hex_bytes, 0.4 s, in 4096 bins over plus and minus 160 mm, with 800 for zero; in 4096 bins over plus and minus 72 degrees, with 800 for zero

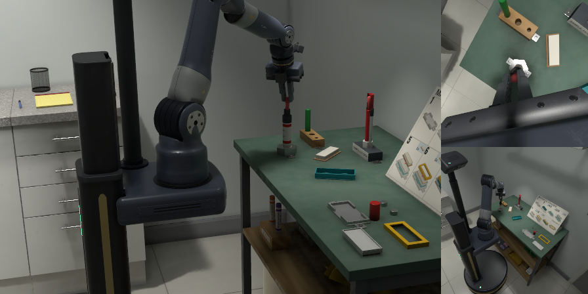R 202 567 2196, 13 96 26, 90 0 -43, 13. Base. Camera 758, -1 32 95, 100 2 0

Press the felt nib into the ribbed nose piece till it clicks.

7E17FA865800800800FFF800800800
